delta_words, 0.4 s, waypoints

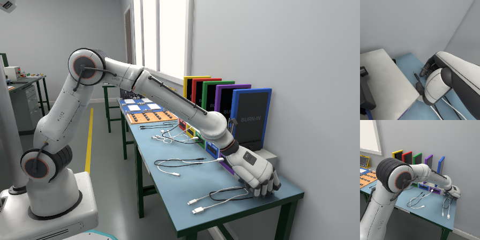R 287 451 622, 23 93 28, 77 0 -63, 9, tips 24 45 154, 25 90 156, 9 61 105, -14 57 94, -30 56 84. Base. Camera 452, 1 30 95, 100 -2 0

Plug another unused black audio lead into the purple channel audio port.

R left 1 down 2 tipaway 0 close 9t501509497i501491497m500499495r500500496l500500496
